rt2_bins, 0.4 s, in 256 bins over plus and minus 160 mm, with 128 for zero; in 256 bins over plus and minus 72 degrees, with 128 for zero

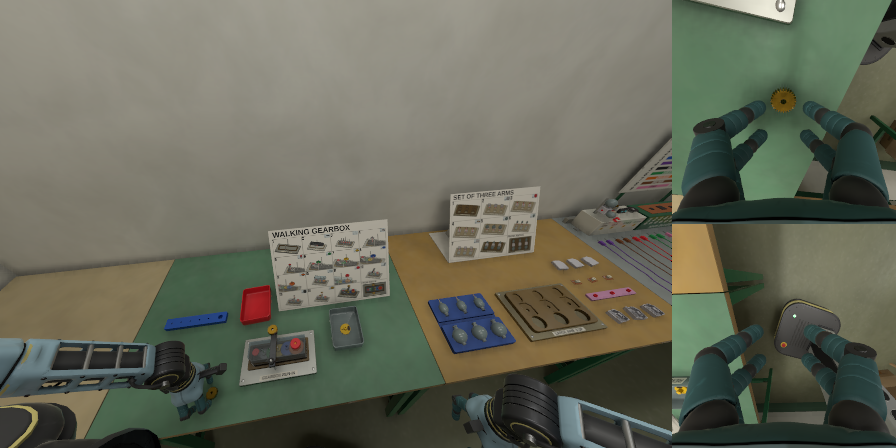R 261 -255 129, -1 0 -100, -95 -32 0, 41, tips 19 -29 131, 19 28 131, -19 28 131, -19 -29 131. L 217 405 35, -3 5 -100, -86 -50 0, 37, tips 18 27 131, 19 -27 131, -19 -27 131, -19 27 131. Base. Camera 134 17 780, 74 15 -65, 20 -98 0

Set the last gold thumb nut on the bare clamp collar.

0 128 128 128 128 128 128 160 128 128 128 128 128 128 128 128 128 128 128 128 128 128 118 128 128 128 169 128 128 128 128 128 128 128 128 128 128 128 128 128 128 128
